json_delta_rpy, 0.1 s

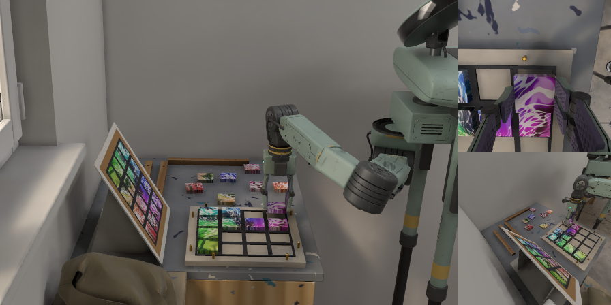R 535 9 61, 0 0 -100, -100 -1 0, 49. Base. Camera 707 1609 847, -2 -93 -37, -100 1 3

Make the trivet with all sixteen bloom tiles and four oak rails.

{"arm": {"position": {"x": 0.0, "y": 0.0, "z": -2.6}, "grip": 0.33}}
